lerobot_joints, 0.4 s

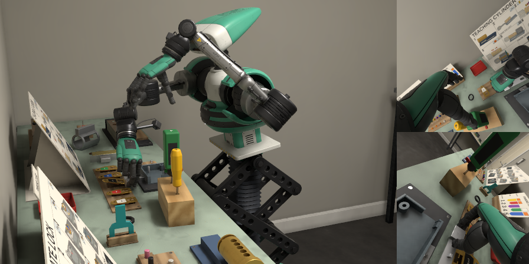R joints 96 -15 -90 54 94 -51 -27, 491 284 32, 14 1 -99, 0 100 1, 24, tips 16 11 125, 22 50 125, 7 49 125, -10 43 56, -22 42 51. L joints 98 83 -44 109 88 -98 24, 442 388 303, 0 0 -100, -100 0 0, 96, tips 15 12 123, 21 -106 124, 4 -106 125, -13 -107 122, -28 -104 102. Torso joints 202. Base. Camera 771 1692 577, -32 -91 -26, -94 34 -1
{"right_j1.pos": 96.0, "right_j2.pos": -14.9, "right_j3.pos": -90.0, "right_j4.pos": 54.1, "right_j5.pos": 94.5, "right_j6.pos": -51.2, "right_j7.pos": -26.7, "right_grip.pos": 25, "right_thumb_x.pos": 16.3, "right_thumb_y.pos": 10.6, "right_thumb_z.pos": 124.8, "right_index_x.pos": 22.0, "right_index_y.pos": 50.0, "right_index_z.pos": 125.4, "right_middle_x.pos": 6.9, "right_middle_y.pos": 48.9, "right_middle_z.pos": 124.9, "right_ring_x.pos": -10.1, "right_ring_y.pos": 42.8, "right_ring_z.pos": 55.9, "right_little_x.pos": -22.1, "right_little_y.pos": 41.6, "right_little_z.pos": 50.6, "left_j1.pos": 98.2, "left_j2.pos": 82.6, "left_j3.pos": -44.3, "left_j4.pos": 108.6, "left_j5.pos": 87.8, "left_j6.pos": -98.1, "left_j7.pos": 24.0, "left_grip.pos": 100, "left_thumb_x.pos": 15.1, "left_thumb_y.pos": 12.0, "left_thumb_z.pos": 123.1, "left_index_x.pos": 21.1, "left_index_y.pos": -105.7, "left_index_z.pos": 124.2, "left_middle_x.pos": 4.0, "left_middle_y.pos": -106.2, "left_middle_z.pos": 125.3, "left_ring_x.pos": -12.5, "left_ring_y.pos": -106.9, "left_ring_z.pos": 121.5, "left_little_x.pos": -28.1, "left_little_y.pos": -104.4, "left_little_z.pos": 102.2, "t1.pos": 202.4, "forward.pos": 0.0, "left.pos": 0.0, "turn_left.pos": 0.0}

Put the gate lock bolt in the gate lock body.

{"right_j1.pos": 95.5, "right_j2.pos": -15.2, "right_j3.pos": -91.9, "right_j4.pos": 53.2, "right_j5.pos": 95.7, "right_j6.pos": -49.7, "right_j7.pos": -27.6, "right_grip.pos": 9, "right_thumb_x.pos": 15.0, "right_thumb_y.pos": 45.6, "right_thumb_z.pos": 116.8, "right_index_x.pos": 19.1, "right_index_y.pos": 33.9, "right_index_z.pos": 117.4, "right_middle_x.pos": 3.9, "right_middle_y.pos": 34.9, "right_middle_z.pos": 115.8, "right_ring_x.pos": -10.3, "right_ring_y.pos": 43.3, "right_ring_z.pos": 56.2, "right_little_x.pos": -21.3, "right_little_y.pos": 41.2, "right_little_z.pos": 51.3, "left_j1.pos": 98.1, "left_j2.pos": 82.5, "left_j3.pos": -44.4, "left_j4.pos": 108.4, "left_j5.pos": 87.7, "left_j6.pos": -98.0, "left_j7.pos": 23.9, "left_grip.pos": 100, "left_thumb_x.pos": 15.1, "left_thumb_y.pos": 12.0, "left_thumb_z.pos": 123.1, "left_index_x.pos": 21.1, "left_index_y.pos": -105.7, "left_index_z.pos": 124.2, "left_middle_x.pos": 4.0, "left_middle_y.pos": -106.2, "left_middle_z.pos": 125.3, "left_ring_x.pos": -12.5, "left_ring_y.pos": -106.9, "left_ring_z.pos": 121.5, "left_little_x.pos": -28.1, "left_little_y.pos": -104.4, "left_little_z.pos": 102.2, "t1.pos": 202.5, "forward.pos": -0.2, "left.pos": -0.1, "turn_left.pos": 0.0}
